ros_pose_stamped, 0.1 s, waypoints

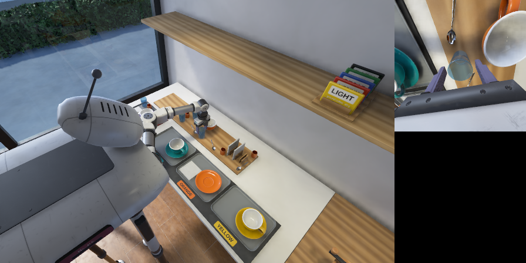R 780 249 87, -1 0 -100, 100 0 -1, 68. Base. Camera 88 -490 1123, 46 52 -72, 76 -65 1
pose: {position: {x: 0.7804, y: 0.2488, z: 0.0872}, orientation: {x: -0.707, y: -0.707, z: 0.001, w: 0.003}}
gripper: {position: 0.0680}
base: {forward: 0.0000, left: 0.0000, turn_left: 0.000}

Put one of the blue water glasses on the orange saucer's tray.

pose: {position: {x: 0.7804, y: 0.2485, z: 0.0790}, orientation: {x: -0.707, y: -0.708, z: 0.003, w: 0.002}}
base: {forward: 0.0003, left: 0.0002, turn_left: 0.000}
